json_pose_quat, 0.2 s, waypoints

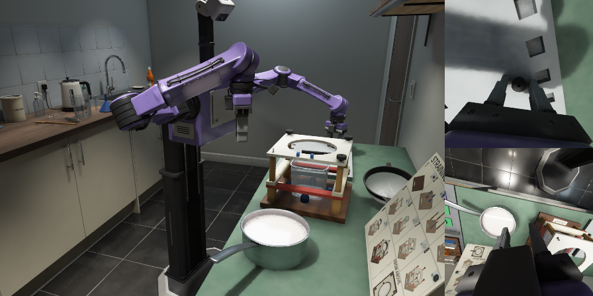R 410 -343 302, 0 0 -100, -58 82 0, 42. L 464 504 35, 0 0 -100, 96 -29 0, 45. Base. Camera 865 -1136 578, -52 79 -32, 84 54 -2
{"right": {"position": [0.410, -0.343, 0.302], "rotation": [0.001, -0.304, 0.953, 0.000], "gripper": 0.042}, "left": {"position": [0.464, 0.504, 0.035], "rotation": [0.002, -0.802, -0.597, 0.001], "gripper": 0.045}, "base": [0.000, 0.000, 0.000]}

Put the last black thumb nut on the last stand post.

{"left": {"gripper": 0.005}}
